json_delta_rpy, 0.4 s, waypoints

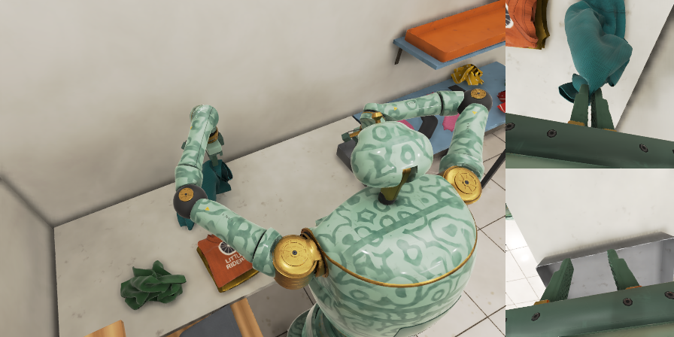R 401 -236 992, 0 0 -100, 100 1 0, 50. L 590 279 1054, 1 0 -100, 100 2 1, 6. Base. Camera -216 424 1914, 62 -22 -75, -40 -91 -6

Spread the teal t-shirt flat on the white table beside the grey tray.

{"right": {"position": {"x": -0.1, "y": -0.1, "z": 0.0}}, "left": {"position": {"x": -16.3, "y": -28.3, "z": 38.6}, "grip": 0.07}}
